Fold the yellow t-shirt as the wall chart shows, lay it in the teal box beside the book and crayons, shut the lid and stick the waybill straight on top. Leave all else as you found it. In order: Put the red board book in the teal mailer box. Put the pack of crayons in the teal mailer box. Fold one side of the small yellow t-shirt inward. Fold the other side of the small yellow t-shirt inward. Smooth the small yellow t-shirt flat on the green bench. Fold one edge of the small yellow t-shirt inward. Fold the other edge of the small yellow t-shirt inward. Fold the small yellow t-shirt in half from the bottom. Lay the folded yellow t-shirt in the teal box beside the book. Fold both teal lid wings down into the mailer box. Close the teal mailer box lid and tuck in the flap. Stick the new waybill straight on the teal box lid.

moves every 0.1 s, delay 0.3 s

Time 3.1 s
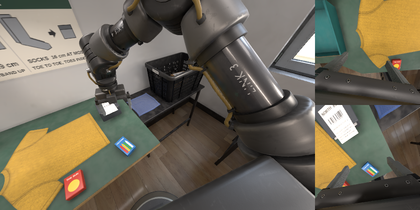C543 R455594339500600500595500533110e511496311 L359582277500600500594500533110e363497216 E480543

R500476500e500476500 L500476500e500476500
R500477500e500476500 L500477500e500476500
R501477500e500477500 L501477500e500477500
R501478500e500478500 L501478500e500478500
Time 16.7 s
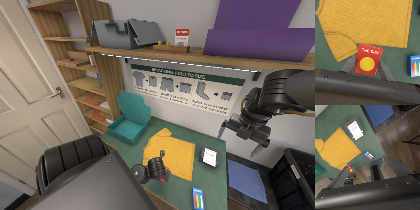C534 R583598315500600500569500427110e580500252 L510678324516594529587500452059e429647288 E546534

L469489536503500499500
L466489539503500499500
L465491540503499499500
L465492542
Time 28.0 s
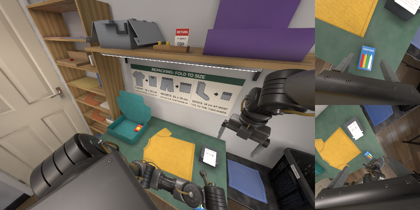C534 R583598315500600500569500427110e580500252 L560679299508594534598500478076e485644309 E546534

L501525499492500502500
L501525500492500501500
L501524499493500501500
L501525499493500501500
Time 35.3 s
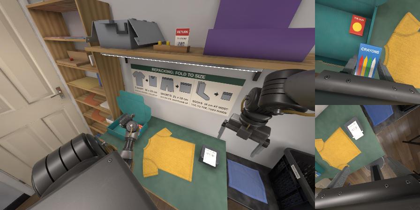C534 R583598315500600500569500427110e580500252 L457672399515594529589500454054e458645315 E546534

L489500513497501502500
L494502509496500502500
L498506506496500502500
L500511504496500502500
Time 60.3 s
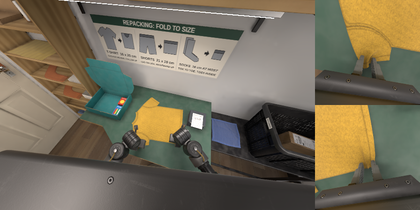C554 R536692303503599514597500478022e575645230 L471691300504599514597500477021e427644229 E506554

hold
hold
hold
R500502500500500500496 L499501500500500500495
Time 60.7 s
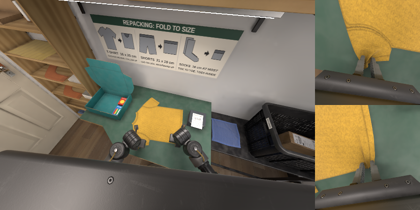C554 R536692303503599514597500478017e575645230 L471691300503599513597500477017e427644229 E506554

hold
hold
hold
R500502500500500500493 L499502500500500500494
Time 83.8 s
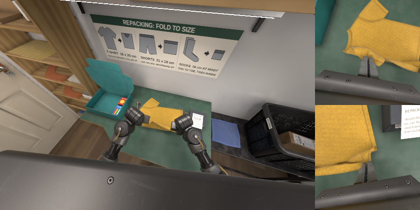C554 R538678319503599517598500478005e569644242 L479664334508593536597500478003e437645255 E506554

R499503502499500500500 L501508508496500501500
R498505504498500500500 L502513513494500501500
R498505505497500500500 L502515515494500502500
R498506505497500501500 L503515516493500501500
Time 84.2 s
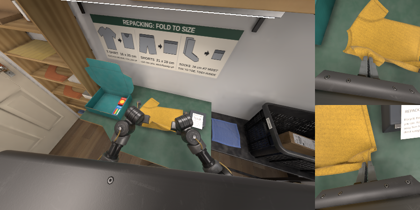C554 R538679319504599517597500478005e573644244 L480665335508593535597500478003e438645255 E506554

R498505505497500501500 L502515515493500502500
R498506504497500501500 L502515514492500502500
R498505505497500500500 L502515513492500502500
R499506505496500500500 L502516514492500501500
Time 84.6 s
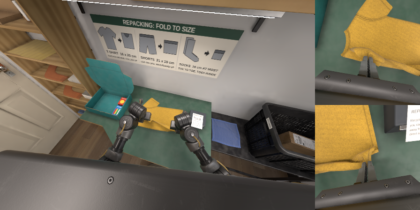C554 R538681320503599513597500478005e570644246 L481670340506596526597500478003e443644260 E506554

R498506505495500501500 L502517514491500502500
R499507505495500501500 L502517514491500502500
R499507506494500501500 L502518514490500502500
R499506505494500501500 L502517513490500502500
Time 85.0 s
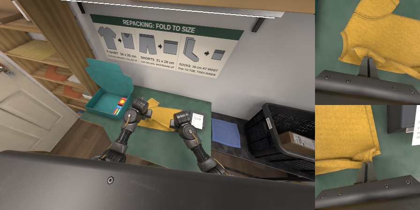C554 R537683323502600507597500478005e566643249 L482678346503599514597500478003e449641270 E506554

R499505504494500502500 L502514510490500502500
R499504503494500502500 L501510507489500502500
R499503502494500501500 L500506504489500502500
R499502501494500501500 L500503503488500503500
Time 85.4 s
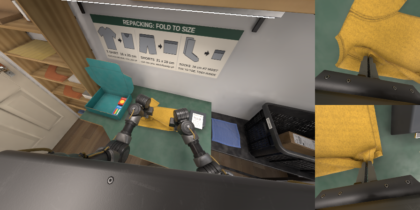C554 R537686324500600500597500478005e562642251 L482684351501600502597500478003e453638277 E506554

R500502500494500501500 L500502502488500503500
R500502500494500501500 L501502501488500503500
R500501501495500501500 L500502501488500503500
R500501501495500501500 L500502501487500503500
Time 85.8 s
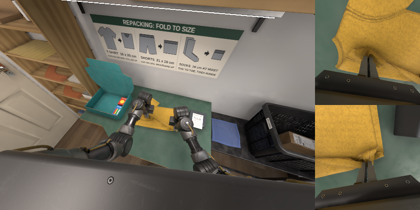C554 R536687325498600491597500477005e558641256 L483686353497599485597500478003e457632288 E506554

R500501500494500501500 L500501501486500503500
R500501500494500501500 L500501501486500503500
R500501500494500501500 L500501501486500503500
R500500500496500501500 L500500500488500502500
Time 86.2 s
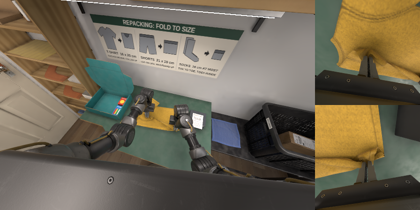C554 R536687325496599484597500478005e555640259 L483687353493595468598500478003e460625299 E506554

R500500500
hold
hold
hold
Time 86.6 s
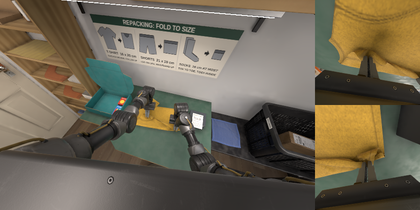C554 R536688325495597478597500477005e554639261 L483687353490588454598500478003e462616308 E506554

hold
R500500500503500499500 L500501500507500499500
R500499500506500499500 L500500500515500497500
R500498498508500498500 L499499497519500496500
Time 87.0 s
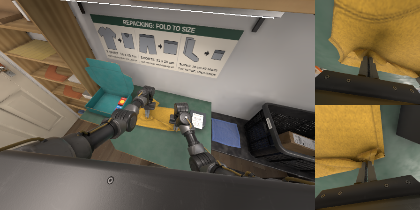C554 R536688326495597478597500477005e554639262 L483687353490588454598500478003e463614309 E506554

R500497497509500498500 L499496496519500496500
R500498497508500498500 L499496495518501497500
R500499498507500499500 L499496496517500497500
R500499498506500499500 L499495496515500497500
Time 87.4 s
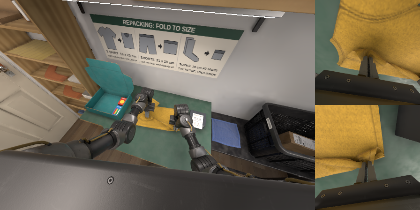C554 R536687325497599487597500477005e557640258 L483686353494596474598500478003e459628295 E506554

R499498497505500499500 L499494495513500497500
R500497495504500499500 L499492492511500497500e495512474
R499496494504500500500 L498489489510500497500e496511474
R499497493504500500500 L497486486510500498500e496511471
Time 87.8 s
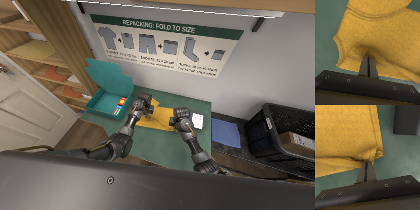C554 R536687324499600495597500477005e559642254 L482685351498600492597500478003e456634285 E506554

R498497491503500499500 L496485482510500498500e494512470
R498497489503500499500 L495484479508500498500e493511469
R498497489 L495484477507500498500e493509470
R498498489502500500500 L495487477506500499500e494507472
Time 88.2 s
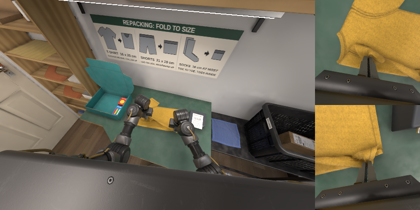C554 R536686322500600500597500477005e561643250 L481680347501600506597500478003e454639275 E506554

R499499490 L495492477505500500500e494506474
R499499490 L495496479503500500500e494505476
R498500491 L496499479502500499500e493505477
R498501491 L496501479502500499500e493504478
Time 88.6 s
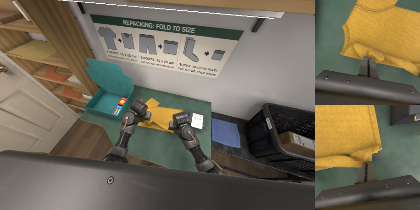C554 R535685318501600503597500477005e564644247 L479675339504599516597500478003e451643263 E506554

R498502491 L496502478e492503477
R498501491 L495502479
R498502492 L495503478501500500500
R499503492 L495505478
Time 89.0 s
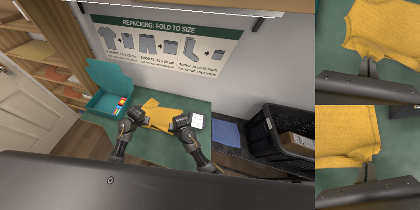C554 R534685314501600503597500477005e565644243 L478674330504598519598500478003e448644254 E506554

R499503492 L496506479
R498502494 L497505486
hold
hold
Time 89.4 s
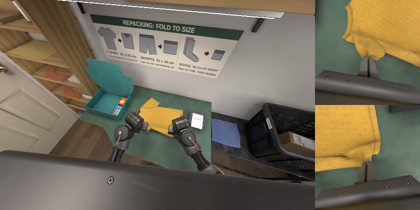C554 R534686311501600503597500477005e566645241 L475676322504598520598500478003e444645245 E506554

hold
hold
hold
R501499504 L502500509
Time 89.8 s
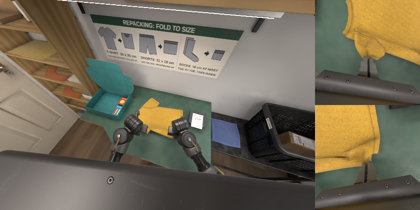C554 R533686310501600503597500477005e567645240 L475677320505598520598500478003e442645242 E506554

R502498508 L505500520499500500500
R503498511 L506501527497500500500
R503499511 L506502526496501501500
R503499510 L505503524496500501500
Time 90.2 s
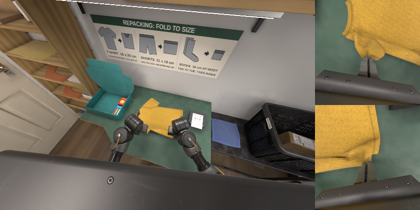C554 R534686311501600503597500477005e567645241 L475677322505598520598500478003e442645243 E506554

R502499509 L505503523496500501500
R501499509 L504504522495500501500
R501500510499500500500 L504507522494500501500
R502500511497500500500 L504510522493500502500
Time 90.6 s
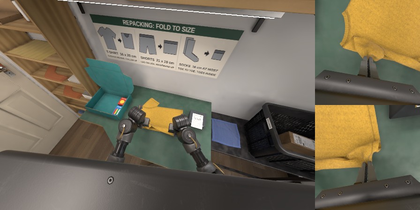C554 R534685315500600503597500477005e565644243 L478678331503599515597500478003e447644253 E506554

R502500511496500501500 L504512521492500502500
R502500510496500501500 L503512518491500502500
R501500508496500501500 L502510515491500502500
R501500506496500501500 L502508511491500502500
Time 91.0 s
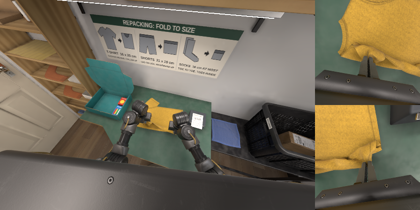C554 R535685319500600501597500477005e563644247 L479681340501600506597500478003e451642264 E506554

R501500505496500501500 L502505509490500502500
R501500505497500500500 L502504506489500502500
R501500505497500500500 L501503506489500502500
R501500505496499501500 L501503504489500502500
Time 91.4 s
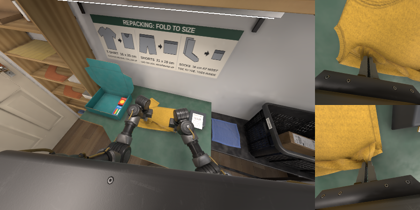C554 R536685322499600495597500477005e560642251 L481685345499600494597500478003e455638275 E506554

R501501503496500501500 L501503504489500503500
R500501503496500501500 L501502503488500503500
R500500500500500500500 L500500500500500500500
hold
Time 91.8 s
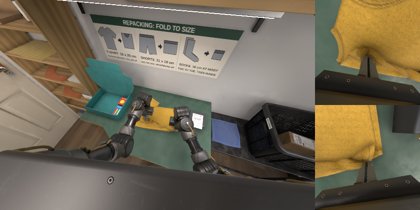C554 R536685324498600490598500478005e558641254 L481686347496598479598500478003e458634285 E506554

hold
hold
hold
R500501501500500500508 L500501501499500500510
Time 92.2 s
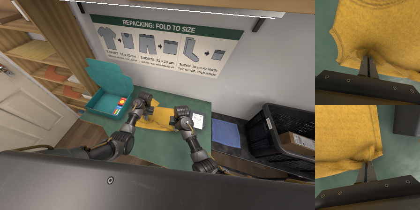C554 R536685324497599490597500478005e557641255 L481687347495597477598500478003e458632287 E506554

R501501502498500500500 L500502502494500502500
R501501503496500500520 L500501503489500503518
R501501504 L500500504490500502500
R501502504498500500504 L500500504495500501504
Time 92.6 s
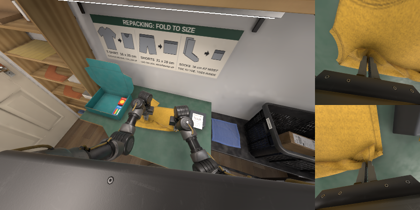C554 R536686324497599490597500478011e557641255 L481687347495597476598500478013e458632287 E506554

R501502503 L501501503
R501501503500500500504 L501500503500500500504
R501500506 L501499505
R502501509500500500504 L501499508500500500503
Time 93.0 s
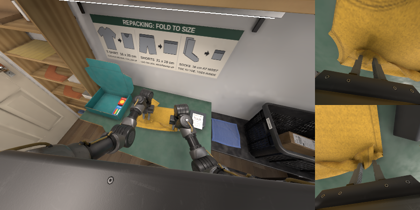C554 R537686325497599486597500478029e556640257 L481687348492594466598500478029e460627294 E506554

R502502513 L502500510
R503503514500500500503 L502500511500500500504
R503502516 L503500512
R503501515 L503500512
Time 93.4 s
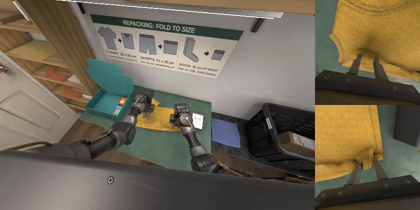C554 R537687328497599486597499478037e556639260 L482687351492594466598500478036e460626297 E506554

R502501510 L502500509
hold
hold
hold
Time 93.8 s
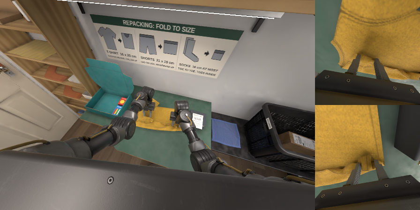C554 R538687334497599486597500478040e556637265 L483687355492594466598500478040e461622302 E506554

hold
hold
hold
R501501505503500500500 L501498505503500499500
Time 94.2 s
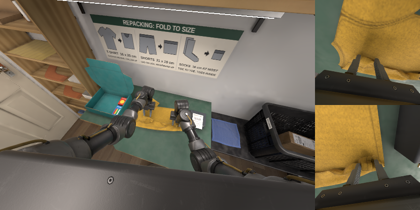C554 R539687334497599486597500478040e556637266 L483687356492594466598500478040e461620304 E506554

R502502509506500500500 L501496509506500499500
R502502511507500499500 L501495512508500498500
R502502512507500499500 L501496512508500498500
R502501512507500499500 L501496513508500498500
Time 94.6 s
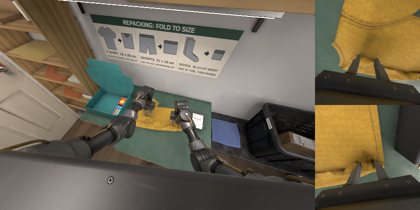C554 R539688335497599488597500478040e556637266 L483687357493595468598500478040e461621303 E506554

R503501512506500499500 L502496514508500499500
R503500511506500498500 L502496514507500499500
R503500511506500498500 L502495513507500499500
R503499511506499498500 L501494514508500498500
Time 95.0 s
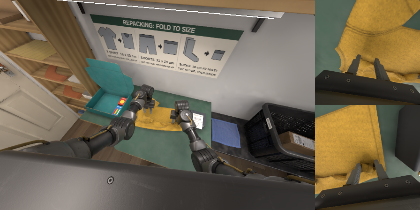C554 R540689340499600497597501478040e557637266 L484685362495598478598500478040e460622302 E506554

R503497511505497498500 L502494514509500498500
R502495511505495498500 L502494514509500498500
R503494511505493498497 L502494514509500498500
R503492511506490497500 L501493515509500498500
